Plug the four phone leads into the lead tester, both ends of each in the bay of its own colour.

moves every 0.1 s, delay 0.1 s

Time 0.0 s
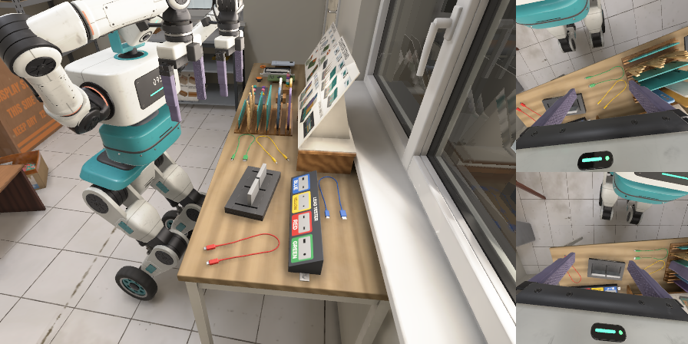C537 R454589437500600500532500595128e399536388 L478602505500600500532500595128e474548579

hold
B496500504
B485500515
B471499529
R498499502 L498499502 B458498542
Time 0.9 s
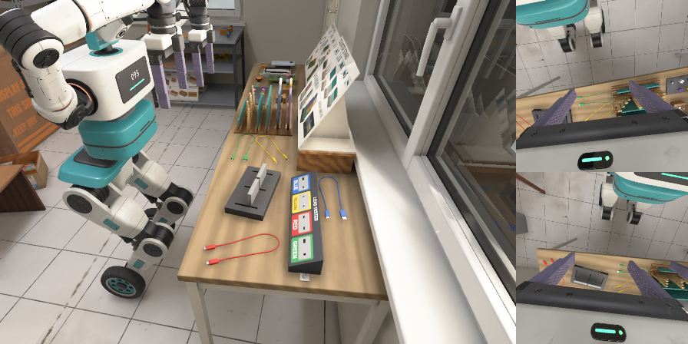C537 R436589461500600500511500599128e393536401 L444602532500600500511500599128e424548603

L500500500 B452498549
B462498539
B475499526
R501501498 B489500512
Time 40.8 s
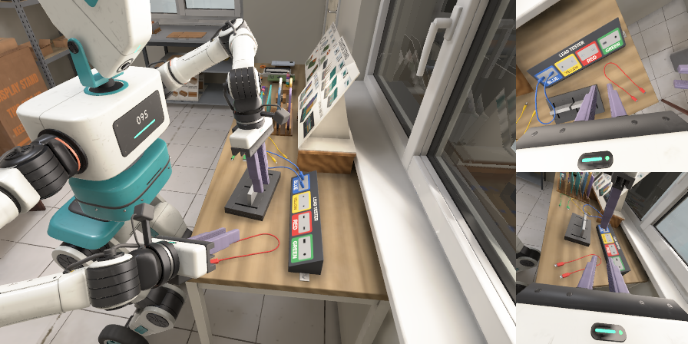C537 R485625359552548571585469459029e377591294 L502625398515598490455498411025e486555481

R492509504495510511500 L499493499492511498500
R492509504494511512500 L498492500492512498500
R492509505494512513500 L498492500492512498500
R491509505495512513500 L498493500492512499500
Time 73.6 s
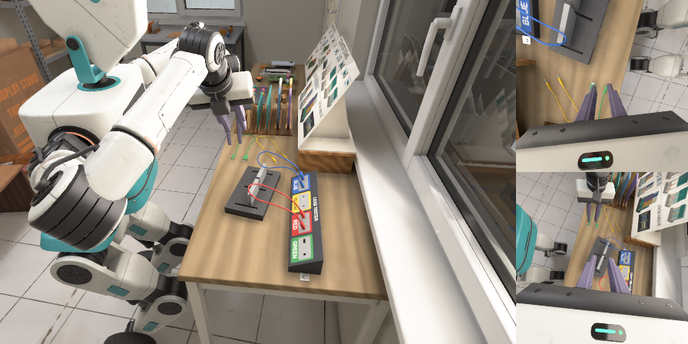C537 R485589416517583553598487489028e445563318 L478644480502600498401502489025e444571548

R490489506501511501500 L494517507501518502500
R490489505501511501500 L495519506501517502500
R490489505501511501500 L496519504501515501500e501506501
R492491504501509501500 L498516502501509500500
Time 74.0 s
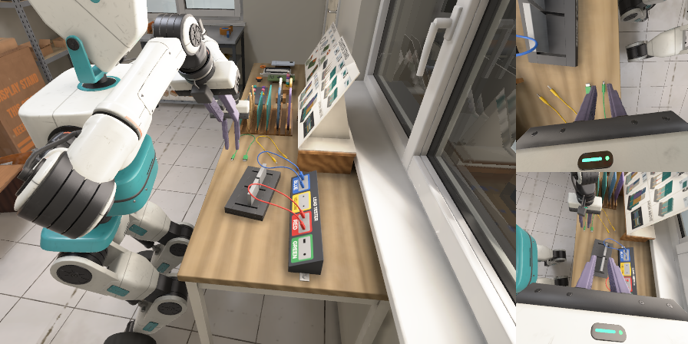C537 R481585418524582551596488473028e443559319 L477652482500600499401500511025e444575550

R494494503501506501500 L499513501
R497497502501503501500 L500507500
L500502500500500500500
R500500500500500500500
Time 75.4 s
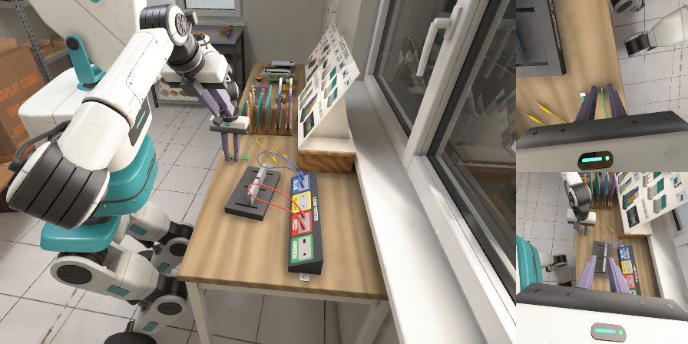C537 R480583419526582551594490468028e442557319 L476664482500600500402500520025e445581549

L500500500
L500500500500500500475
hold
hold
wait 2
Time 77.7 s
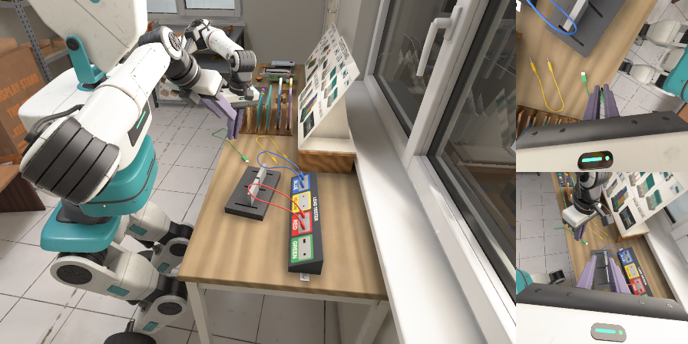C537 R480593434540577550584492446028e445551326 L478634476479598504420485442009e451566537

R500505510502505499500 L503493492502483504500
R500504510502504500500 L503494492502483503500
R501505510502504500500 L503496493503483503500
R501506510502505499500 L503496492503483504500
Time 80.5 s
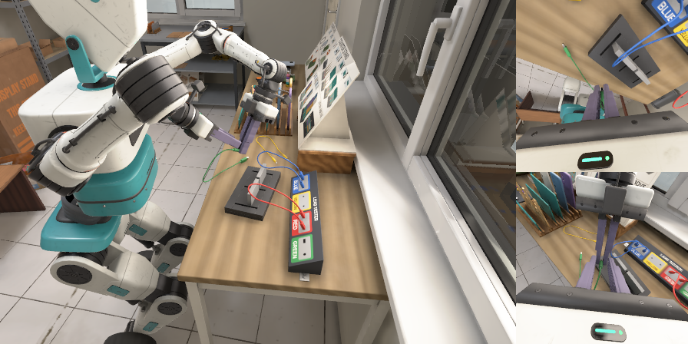C537 R483625452561568540555500417028e461545361 L486636455461589475555500416009e458564523

hold
hold
R499503499
R498508499501500499500
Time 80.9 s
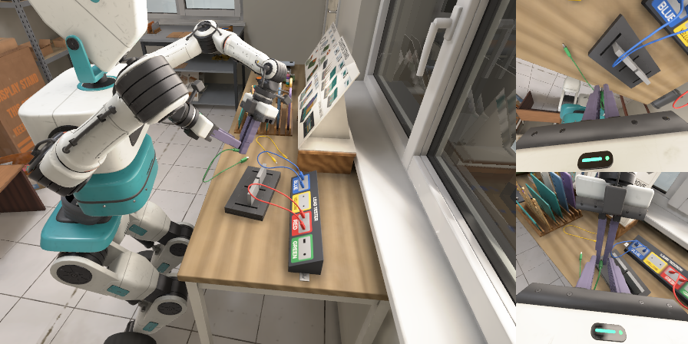C537 R482625452561568540555500417028e461545361 L486636455461589475555500416009e458564523

R499514500
R501518501501501500500
R502515501e506508509
R503509501
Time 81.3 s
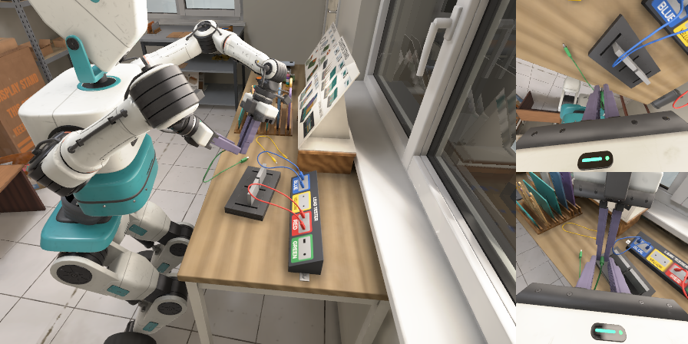C537 R483632452562567541555501416028e464549364 L486636455461589475555500416009e458564523

R502504501
hold
R500500500
R500500500500500500472
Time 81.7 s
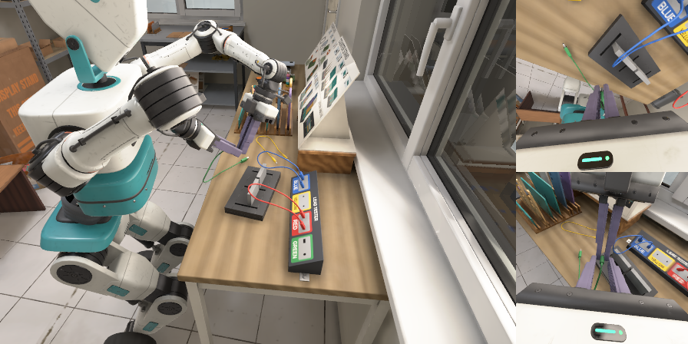C537 R483633453562567541555501416028e465550365 L486636455461589475555500416009e458564523

hold
R500500500
hold
hold
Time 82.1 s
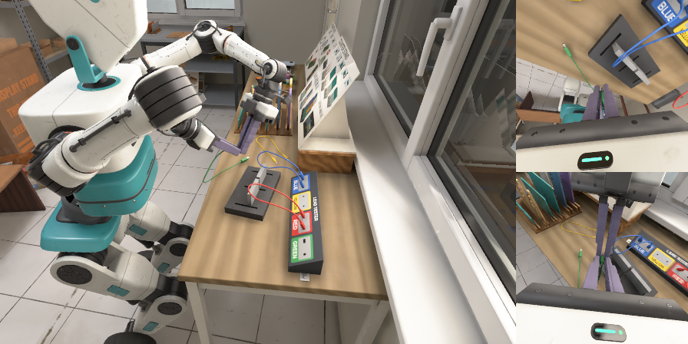C537 R483633453562567541555501416009e465550365 L486636455461589475555500416009e458564523

hold
L500500500500500500518
hold
hold
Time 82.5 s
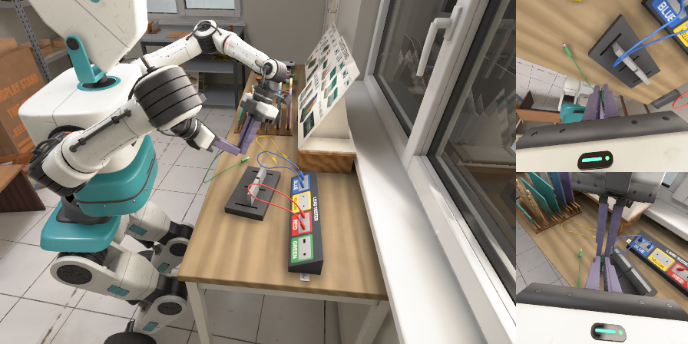C537 R483633453562567541555501416009e465550365 L486636455461589475555500417009e458564523

hold
hold
hold
hold
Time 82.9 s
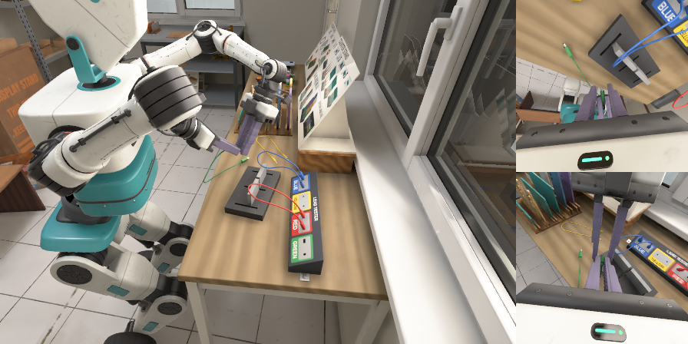C537 R483633453562567541555501416009e465550365 L486636455461589475555500417027e458564523

L503501503500501499500
L507502507501502497500
L510504512502506494500
L512505517503509491500
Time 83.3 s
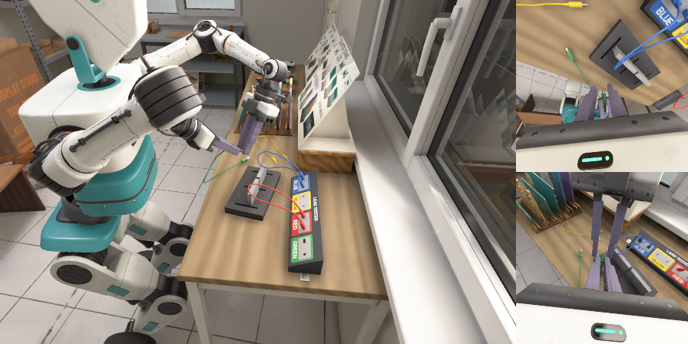C537 R483633453562567541555501416009e465550365 L489636458465591478551499414027e458564523

L509508521504510490500
L506512522504511489506
L504514523504511488500
L501515522504511489500
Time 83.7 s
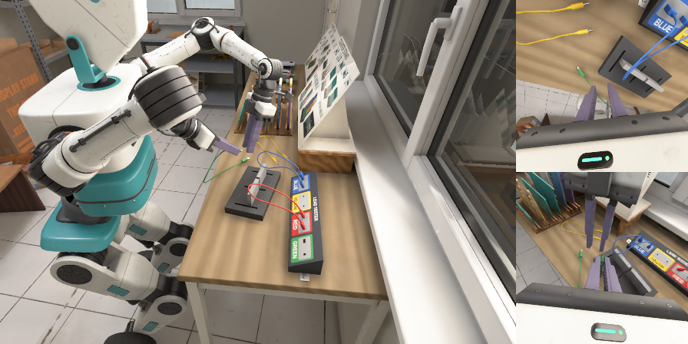C537 R483633453562567541555501416009e465550365 L492642468479597489534497406027e455562528

L499517521505511489500e490494512
L499519518505511489500e490494511
L498520514504511489500
L498519511503509490500
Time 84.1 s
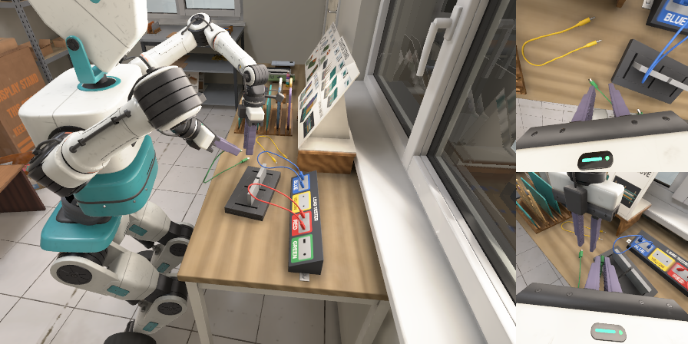C537 R483633453562567541555501416009e465550365 L491650475493600497519499402033e451560533

L499515506502506493500
L499511502501504496500
L499506500
L500502500
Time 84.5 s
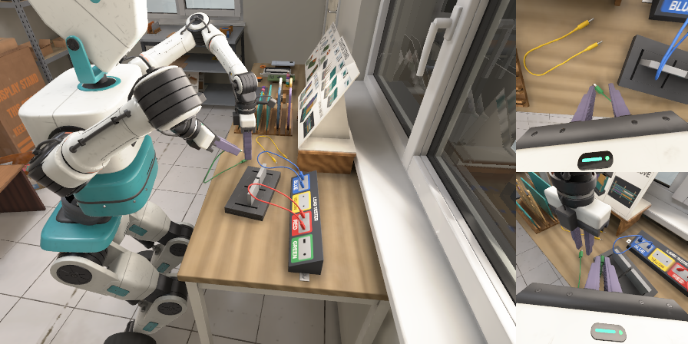C537 R483633453562567541555501416009e465550365 L491655477500600500512499401033e450561535

hold
L500500500
hold
hold
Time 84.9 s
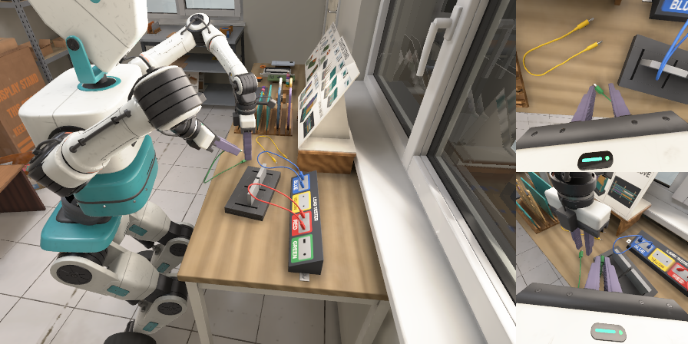C537 R483633453562567541555501416009e465550365 L491655477500600500512499401033e450561535

hold
hold
hold
hold
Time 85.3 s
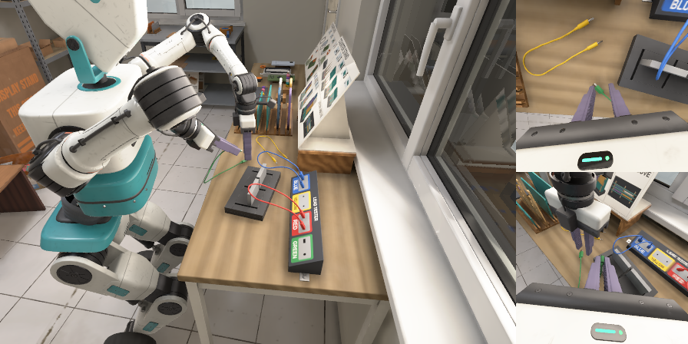C537 R483633453562567541555501416009e465550365 L491655477500600500512499401033e450561535

hold
hold
hold
hold
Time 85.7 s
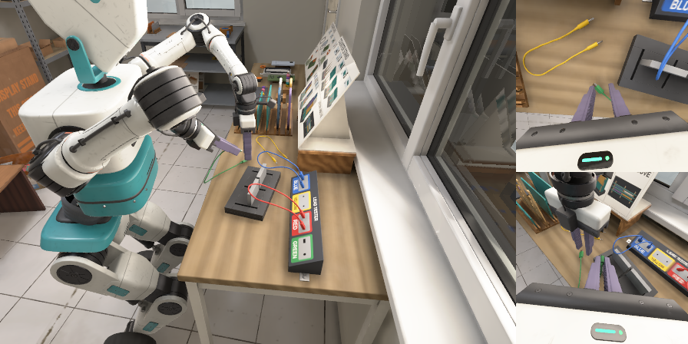C537 R483633453562567541555501416009e465550365 L491655477500600499512499401033e450561535

hold
hold
hold
L500500502501498500500
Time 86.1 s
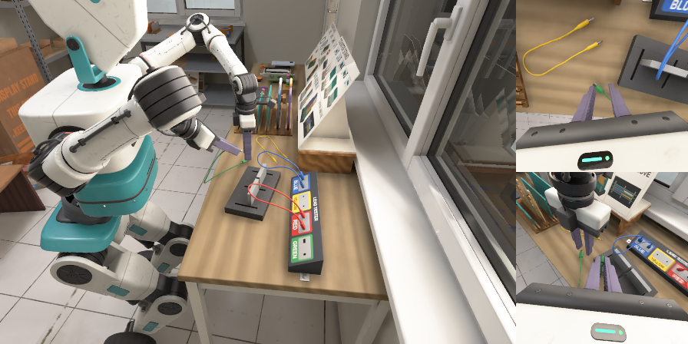C537 R483633453562567541555501416009e465550365 L491655477500600499512499401033e450561535

L500500505501496500500
L500501507501491499500
L500501507501486498500
L500501506501484497500
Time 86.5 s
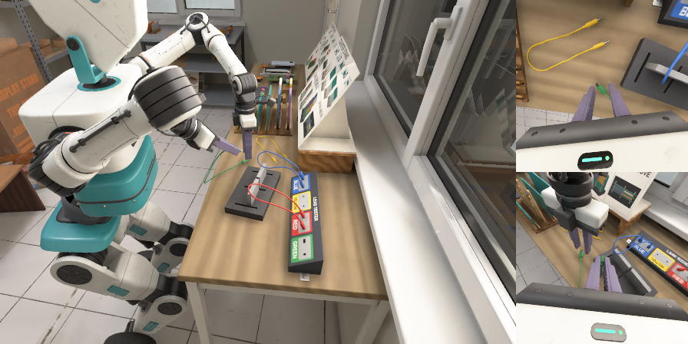C537 R483633453562567541555501416009e465550365 L491655480502600501526501403033e449560536

L500503505501483498500
L500506505501483498500
L501508503501483498500e502506503
L500510501501484498500e504508501
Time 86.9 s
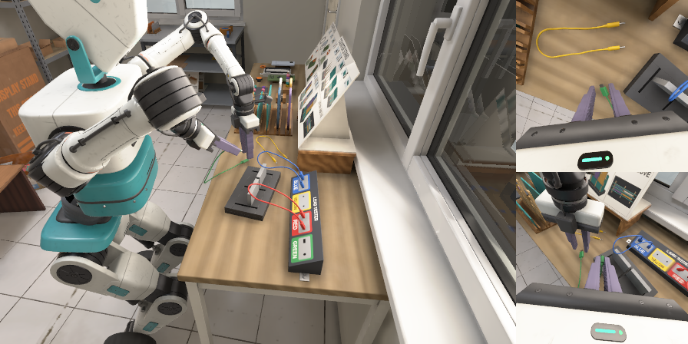C537 R483633453562567541555501416009e465550365 L491658481505600504553501415033e449561536

L500512501501485498500
L500511501501490498500
L500508500500495499500
L500504500
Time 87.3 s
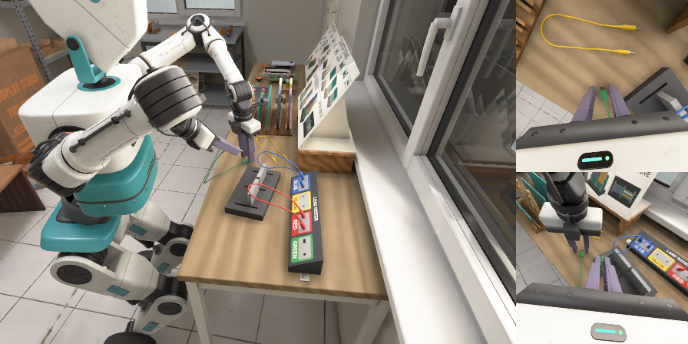C537 R483633453562567541555501416009e465550365 L491662482506600505563500423033e451562535

hold
hold
L500500500500500500467
hold
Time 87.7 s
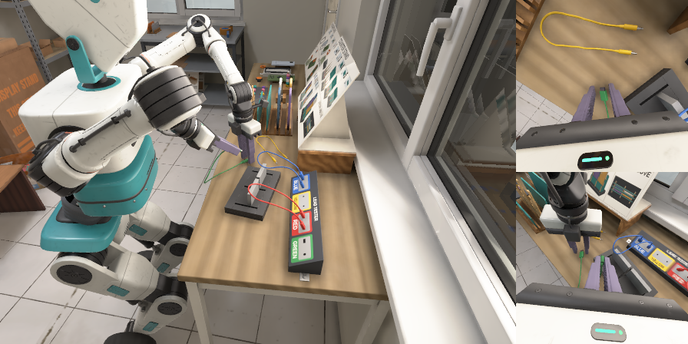C537 R483633453562567541555501416009e465550365 L491662482506600505564500423033e451562535

hold
hold
hold
hold
R500496500 L500496500
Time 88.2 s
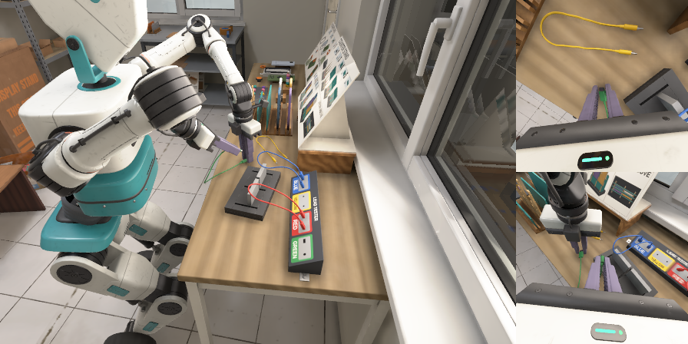C537 R483633453562567541555501416009e465550365 L491662482506600505564500423017e451562535

R500489500 L500489500
R500477498500501500500 L500477499
R501464496500503502500e481479484 L501463498499500500500
R504455492499504504500e475476478 L502455496498499500500
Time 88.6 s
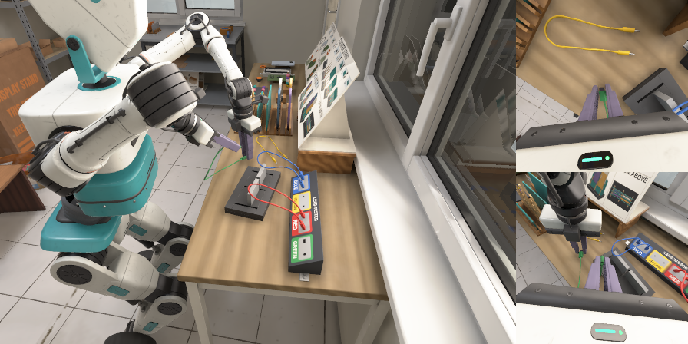C537 R483626452562567540554501416009e460544360 L491655481506600505563500423017e447558537

R506453488498505505500 L503453493497498500500
R508456482498507507500 L506454489497498500500
R511459474498508508500 L508456486496498500500
R514466467498508508500 L509462482496498500500
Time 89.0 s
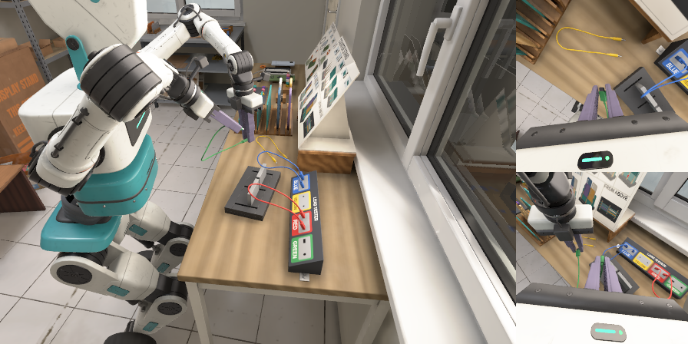C537 R486605445559574533545503411009e451539348 L493634478507600500566496425017e444552536

R517474461498508509500 L512468478496498499500
R519483457498509509500 L514475475496498499500
R521492454498509508500e492510476 L515482473495498499500e508493480
R522500453497509508500e493511477 L515488472495498499500
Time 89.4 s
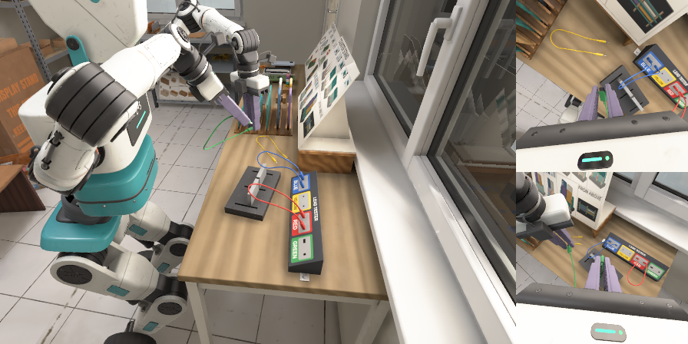C537 R494595427552582524533506406009e447543336 L498620467508600494568490427017e446549529

R521506453497508508500e495514479 L515492471496498499500
R521513454498508507500e497516480 L516496470496498499500
R521517455498508507500e498516482 L516498470496498499500
R520520457498507507500e499516485 L516499471496498499500
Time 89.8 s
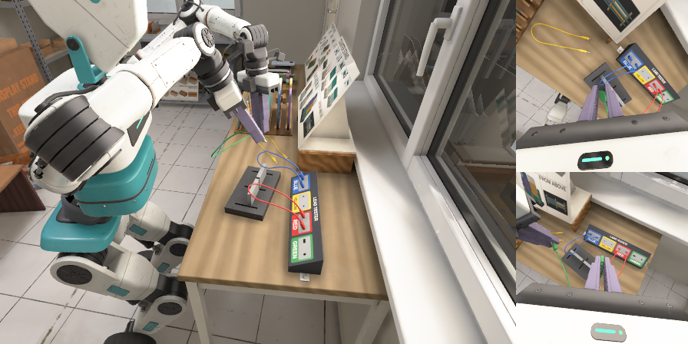C537 R504599407544588516521507402009e445550327 L505617454509599488570485430017e452549519

R520524459498507507500e500516487 L516502471496498499500
R519527460497507507500 L516503471496498499500
R519529462497507506500 L516502471496498499500
R518533464498507506500 L516501471495499499500
